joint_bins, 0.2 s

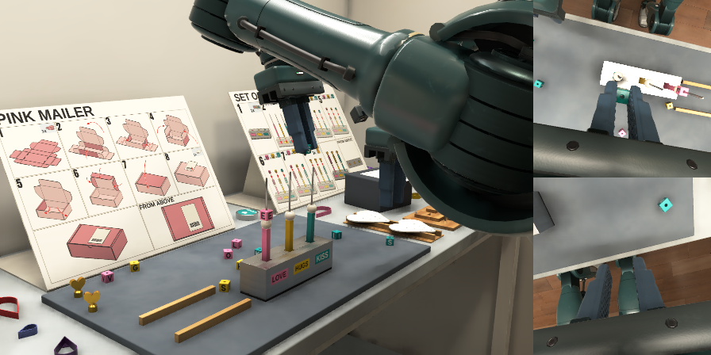R joints 123 45 -123 128 -76 70 75, 348 -172 123, 0 0 -100, -2 -100 0, 25. L joints 109 0 -101 63 129 -99 62, 435 -44 220, -34 0 -94, 0 100 0, 13. Torso joints 338. Base. Camera -101 686 370, 63 -75 -22, -76 -65 1

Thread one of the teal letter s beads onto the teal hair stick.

128 128 128 128 128 128 128 58 128 127 128 127 128 128 128 20 128 128 128 128
